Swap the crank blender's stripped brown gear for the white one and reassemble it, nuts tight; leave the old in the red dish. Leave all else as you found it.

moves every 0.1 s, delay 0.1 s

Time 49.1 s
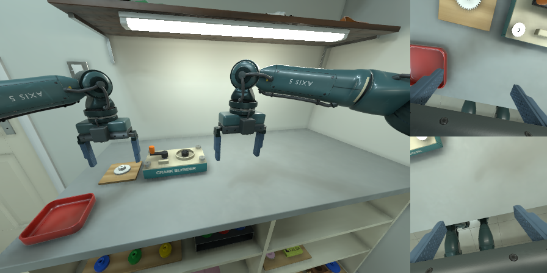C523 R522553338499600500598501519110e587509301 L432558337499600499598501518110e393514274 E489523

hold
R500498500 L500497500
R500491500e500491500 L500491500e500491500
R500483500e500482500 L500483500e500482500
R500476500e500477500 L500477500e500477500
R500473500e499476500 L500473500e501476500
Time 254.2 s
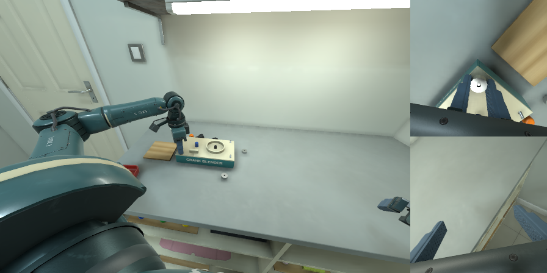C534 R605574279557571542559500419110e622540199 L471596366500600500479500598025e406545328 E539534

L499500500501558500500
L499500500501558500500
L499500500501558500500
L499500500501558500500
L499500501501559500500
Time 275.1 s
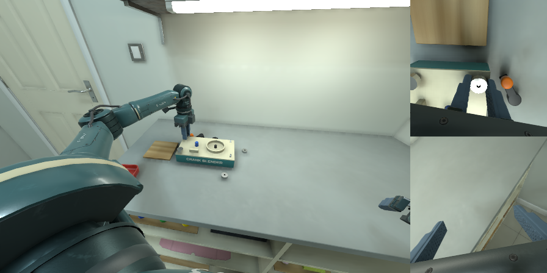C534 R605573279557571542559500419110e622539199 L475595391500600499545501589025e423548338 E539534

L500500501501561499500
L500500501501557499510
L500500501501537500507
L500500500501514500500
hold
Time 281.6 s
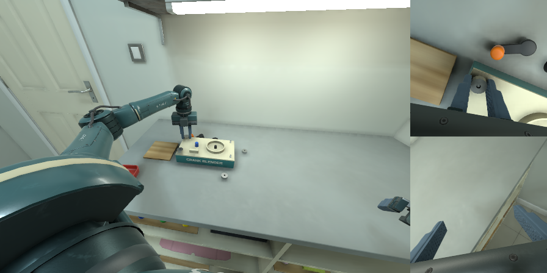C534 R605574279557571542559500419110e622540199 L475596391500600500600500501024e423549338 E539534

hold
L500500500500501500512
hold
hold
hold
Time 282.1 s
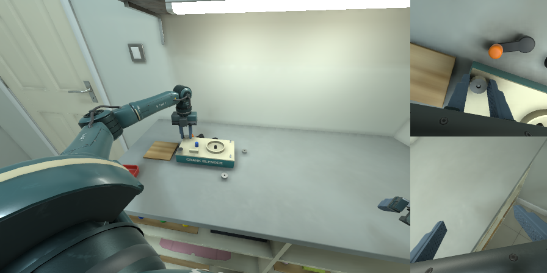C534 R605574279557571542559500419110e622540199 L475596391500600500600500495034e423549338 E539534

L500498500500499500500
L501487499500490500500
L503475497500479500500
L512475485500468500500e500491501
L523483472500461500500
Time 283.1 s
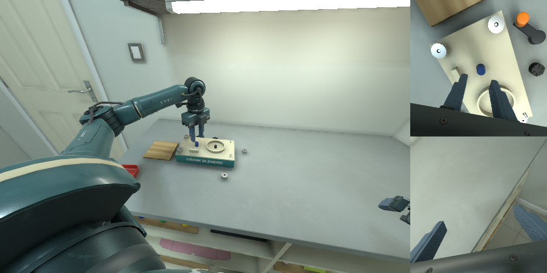C534 R605573279557571542559500419110e622540199 L491585372500600500566499575036e425546339 E539534

L537501454499456500500
L536501455499456500500
L535503457499456500500
L529512465499457500500
L521522474499458500500e516507503
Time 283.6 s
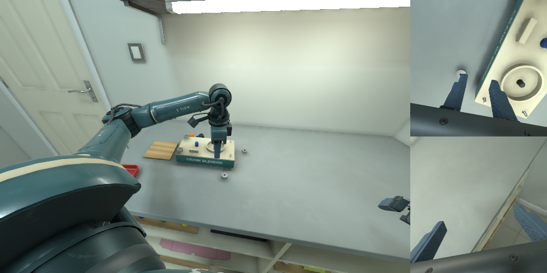C534 R605573279557571542559500419110e622540199 L510586348500600500493500600036e438549343 E539534

L512528486500464499500
L505526495500474499500
L501517499500486500500
L500506500500495500500
hold
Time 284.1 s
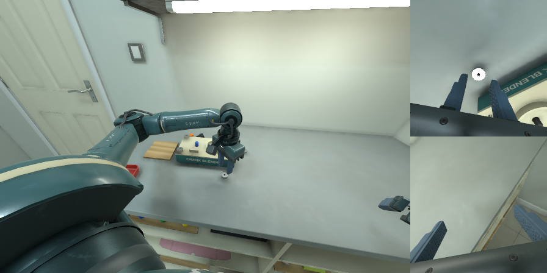C534 R605573279557571542559500419110e622539199 L516597340500600500443500582036e442553343 E539534

hold
L500512501
L501523502
L501525501
L501519500
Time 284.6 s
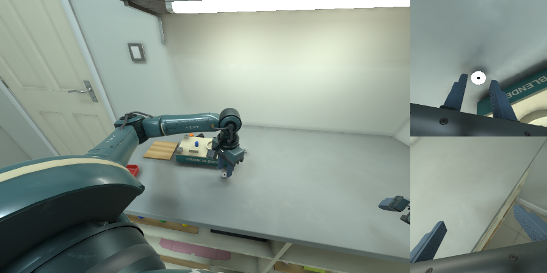C534 R605573279557571542559500419110e622540199 L516602341500600500442500582036e442555343 E539534

L500511500
hold
hold
L500500500500500500464
hold
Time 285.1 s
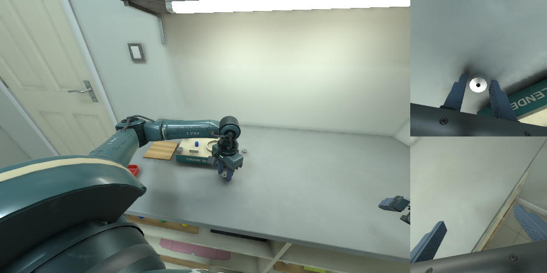C534 R605573279557571542559500419110e622540199 L517607341500600500442500582036e441557343 E539534

hold
hold
hold
hold
L500487500500480500500
L500475500499460500500
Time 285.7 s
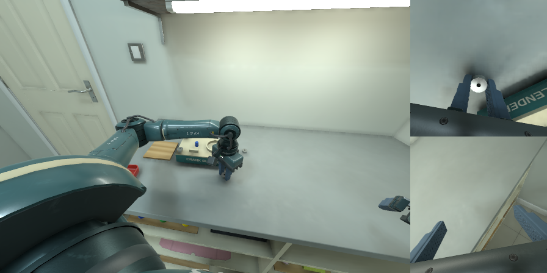C534 R605573279557571542559500419110e622540199 L517607341500600500442500582024e441557343 E539534

L500468500499450500500
L500468500499448501500
L502470503500446501500
L504475506500446500500
L508481511500447500500e508486503
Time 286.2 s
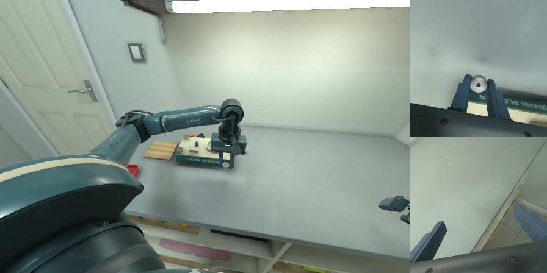C534 R605573279557571542559500419110e622540199 L517593341500600500400500510024e444553344 E539534

L511487516499447500500e509484503
L514493522499446500500e515488503
L516498525500446500500
L515501523500450500500
L512502519500457500500
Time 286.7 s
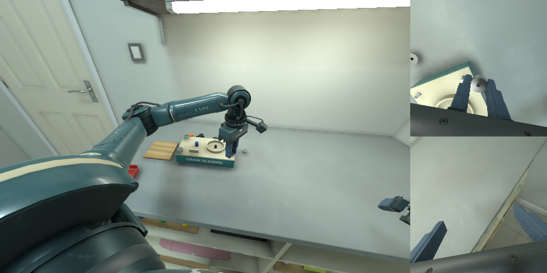C534 R605573279557571542559500419110e622540199 L523586351500600500437500423024e450548345 E539534

L507502512500473500500
hold
L500500500501498500500
hold
hold
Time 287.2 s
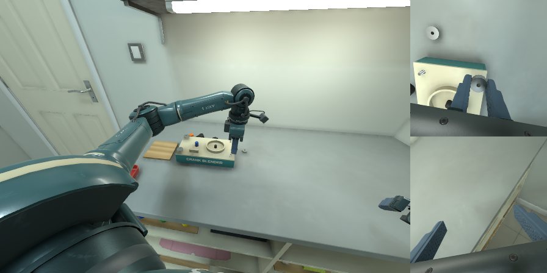C534 R605573279557571542559500419110e622539199 L527587356500600500474500404024e454548345 E539534

L495504502500504500500
L491508504500507500500
L493510504500505500500
L498510501
L500509500
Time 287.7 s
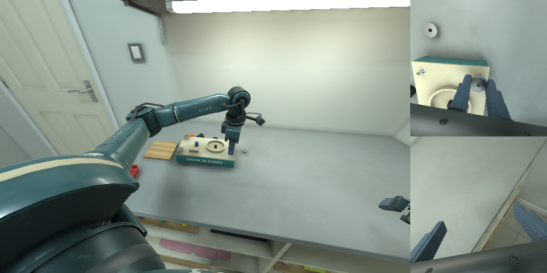C534 R605573279557571542559500419110e622539199 L524590357500600500468500405024e451549345 E539534

L500507500
hold
L500501500
hold
hold
L500503500
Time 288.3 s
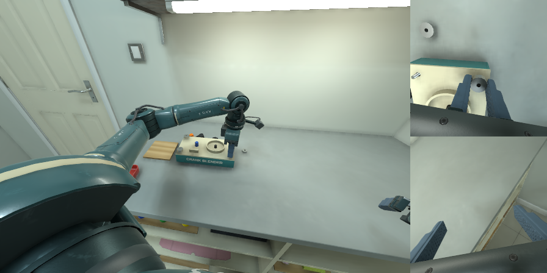C534 R605573279557571542559500419110e622539199 L524593357500600500468500405024e451550345 E539534

L500506500500505500500
L500505500500525500500
L500502500500547500500
L500502500500560500500
L500502500500562500500
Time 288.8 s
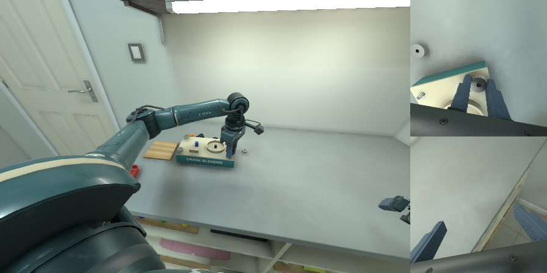C534 R605573279557571542559500419110e622539199 L524594357500600500429500429024e451551345 E539534

L500502500500562500500
L500502500500562499500
L500502500501563499500
L500502500501562499500
L500502500500562500500
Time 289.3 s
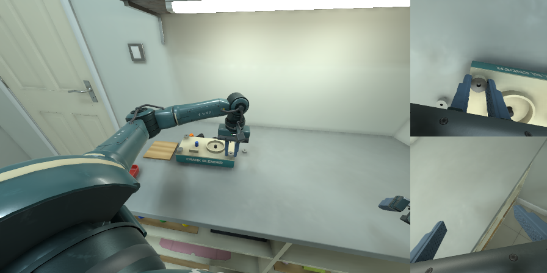C534 R605573279557571542559500419110e622540199 L524594357500600500406500533024e451550345 E539534

L500502500500562500500e499496500
L500502500501563500500
L500502500501562500500
L500502500500561500500
L500502500500562500500
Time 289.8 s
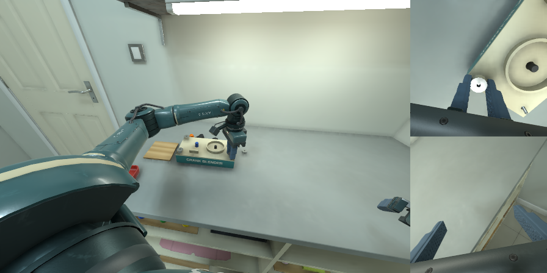C534 R605574279557571542559500419110e622540199 L524595357500600500489500599024e451549345 E539534

L500502500501562500500
L500502500501561500500
L500502500501561500500
L500502500501562500500
L500502500501562499500
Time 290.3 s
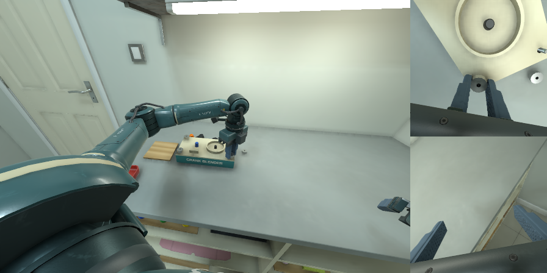C534 R605574279557571542559500419110e622540199 L524595357500600500585500553024e451549345 E539534

L500502500500563499500
L500502500500562500500
L500502500501557500510
L500502500500536500508
L500502500500514500500
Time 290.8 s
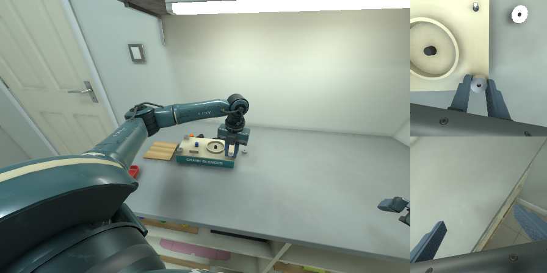C534 R605574279557571542559500419110e622540199 L524595357500600500588500452029e450548345 E539534

hold
L500499500500496500500
L500499500500475500500e498498500
L500500500500452500500
L500500500500441500500
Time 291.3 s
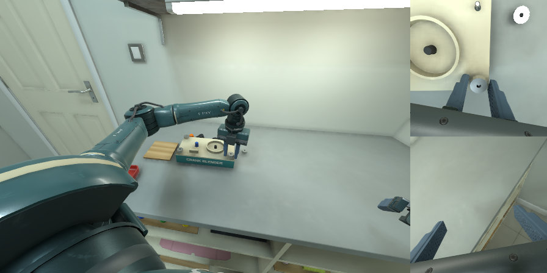C534 R605574279557571542559500419110e622540199 L524595357500600500595500469032e450548345 E539534

L500500500499439500500
L500500500499439500500
L500500500500439500500
L500500500500438500500e499499500
L500500500500438500500
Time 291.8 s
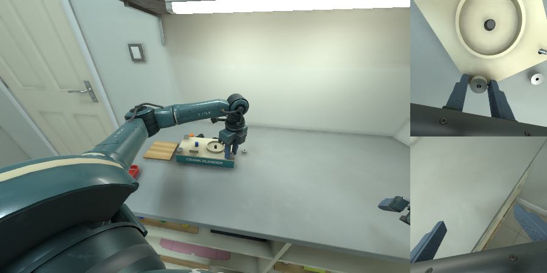C534 R605573279557571542559500419110e622540199 L524595357500600500570500571032e450549345 E539534

L500500500499438500500
L500500500499438500500
L500500500500438500500
L500500500500438500500
L500500500499439500500
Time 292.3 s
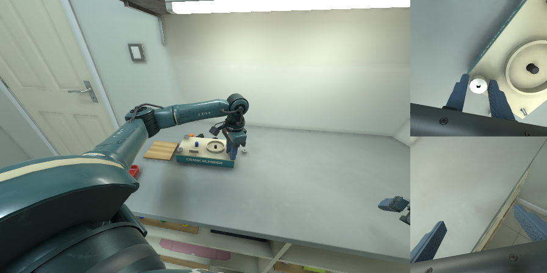C534 R605573279557571542559500419110e622540199 L524595357500600500476500597032e450549345 E539534

L500500500499439500500
L500500500500439500500
L500500500500438500500e499499500
L500500500499438500500
L500499500499438500500
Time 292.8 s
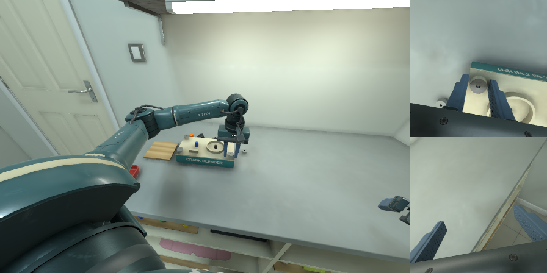C534 R605573279557571542559500419110e622540199 L524595357500600500400500510032e450550345 E539534

L500500500499439501500
L500500500500438501500
L500500500500438500500
L500500500499443500468
L500500500499463500500
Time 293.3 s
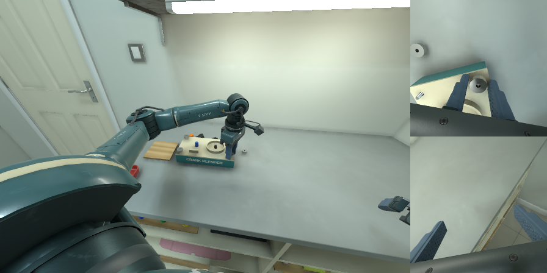C534 R605574279557571542559500419110e622540199 L524595357500600500448500415032e451551345 E539534

hold
L500500499500498500500
L500500499500504500500
L500500499500525500500
L500500499501548500500
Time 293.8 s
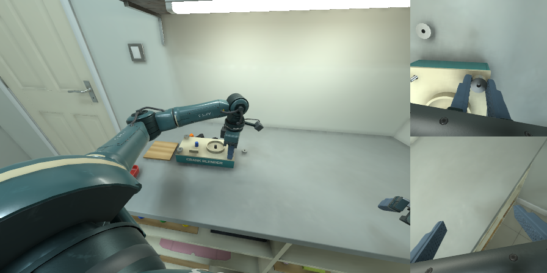C534 R605574279557571542559500419110e622540199 L524595357500600500462500407024e451552345 E539534

L500500499501560500500
L500500499501562500500
L500500499501563500500e500493501
L500500499500563499500
L500500499500563499500
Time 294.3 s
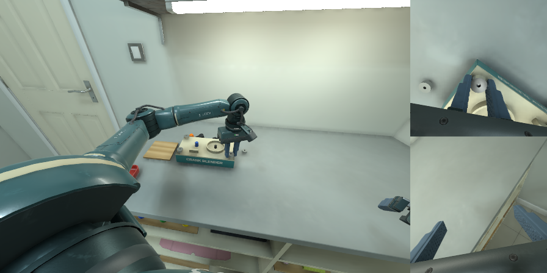C534 R605573279557571542559500419110e622539199 L524595357500600500401500488024e451550345 E539534

L500500499500563499500
L500500499500563499500
L500500499501562499500
L500500499501562499500
L499500499500563500500
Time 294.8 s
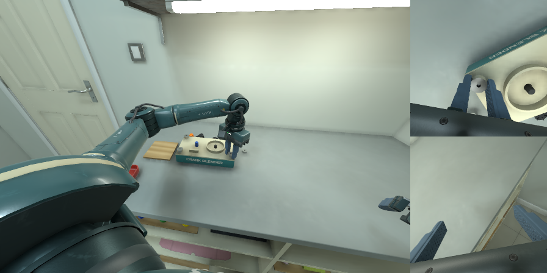C534 R605573279557571542559500419110e622540199 L524595357500600500447500585024e451549345 E539534

L499500499500563500500
L499500499500562500500
L499500500501562500500
L499500500501563500500
L499500500501562500500
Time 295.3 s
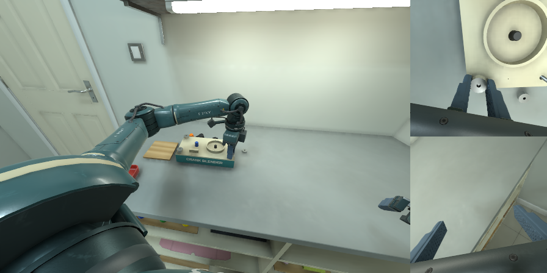C534 R605573279557571542559500419110e622540199 L524595357500600500554500584024e450549345 E539534

L500500500501562500500e498496500
L500500500501562500500
L500500500501562500500
L500500500501562499500
L500500500501557499500
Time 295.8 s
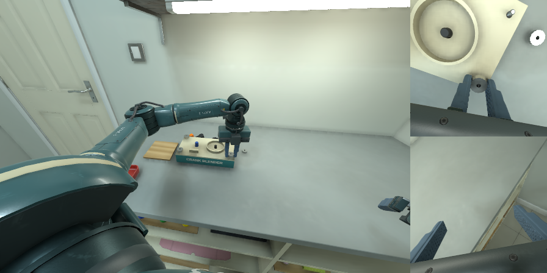C534 R605573279557571542559500419110e622540199 L524595357500600500599500488024e451548345 E539534

L500500500500537499500
L500500500500515500500
hold
hold
L500500500500499500510
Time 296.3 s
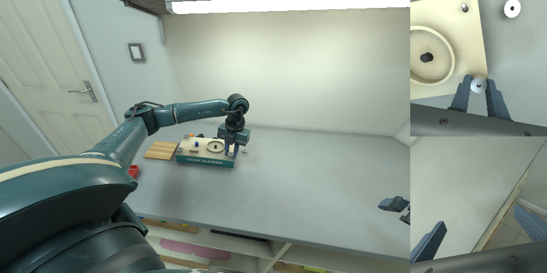C534 R605573279557571542559500419110e622540199 L524595357500600500584500446024e450547345 E539534

L500500500500499500508
hold
hold
L500500500500496500500
L500500500500475500500
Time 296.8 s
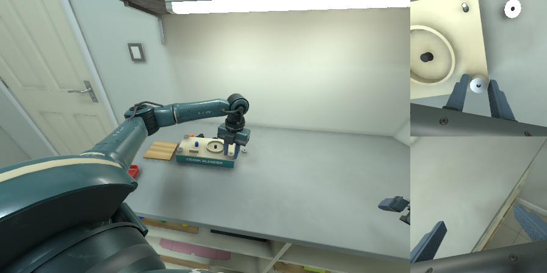C534 R605573279557571542559500419110e622540199 L524595357500600500585500448032e450547345 E539534

L500500500500453500500
L500500500500441500500
L500500500499438500500e499499500
L500500500499439500500
L500500500500439500500
